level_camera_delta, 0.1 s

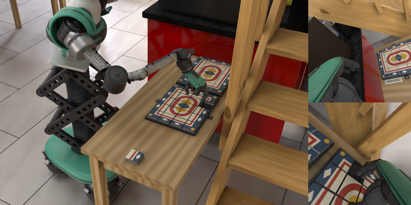R 202 1026 1441, -10 99 1, 88 10 -47, 62, tips 15 8 125, 24 85 126, 7 85 126, -10 42 57, -22 41 52. L 141 699 1895, 0 100 0, -99 0 15, 96, tips 15 12 123, 21 -106 124, 4 -106 125, -13 -107 122, -28 -104 102. Camera 1081, 0 60 80, 100 -1 0

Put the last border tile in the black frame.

R471489462500500499501t500499500i500501500m500501500r500499504l501499505 L500500499
